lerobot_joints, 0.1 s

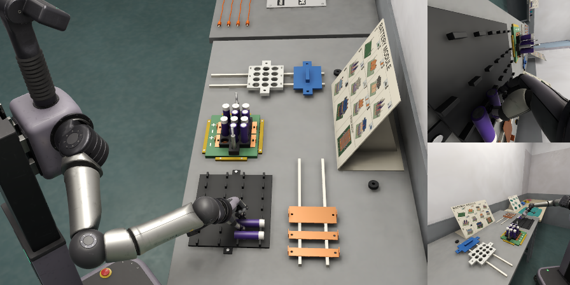R joints 113 124 58 116 -85 -42 -75, 360 -425 20, 38 -32 -87, 63 77 -1, 13, tips 13 21 104, 13 57 106, 6 37 62, -8 34 56. Torso joints 760. Base. Camera -195 -1310 1263, 36 65 -67, 82 -56 -9
{"j1.pos": 112.9, "j2.pos": 123.6, "j3.pos": 58.1, "j4.pos": 116.1, "j5.pos": -85.3, "j6.pos": -42.5, "j7.pos": -74.7, "grip.pos": 16, "thumb_x.pos": 12.5, "thumb_y.pos": 21.2, "thumb_z.pos": 104.4, "index_x.pos": 12.6, "index_y.pos": 57.5, "index_z.pos": 105.6, "middle_x.pos": 5.5, "middle_y.pos": 36.5, "middle_z.pos": 62.2, "ring_x.pos": -8.3, "ring_y.pos": 33.6, "ring_z.pos": 55.5, "t1.pos": 760.0, "forward.pos": 0.0, "left.pos": 0.0, "turn_left.pos": 0.0}

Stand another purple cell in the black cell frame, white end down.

{"j1.pos": 112.9, "j2.pos": 123.7, "j3.pos": 58.2, "j4.pos": 116.1, "j5.pos": -85.3, "j6.pos": -42.5, "j7.pos": -74.7, "grip.pos": 9, "thumb_x.pos": 12.5, "thumb_y.pos": 25.2, "thumb_z.pos": 104.4, "index_x.pos": 12.6, "index_y.pos": 51.5, "index_z.pos": 105.6, "middle_x.pos": 5.5, "middle_y.pos": 37.1, "middle_z.pos": 61.5, "ring_x.pos": -8.4, "ring_y.pos": 33.6, "ring_z.pos": 55.6, "t1.pos": 760.0, "forward.pos": 0.0, "left.pos": -0.2, "turn_left.pos": 0.0}
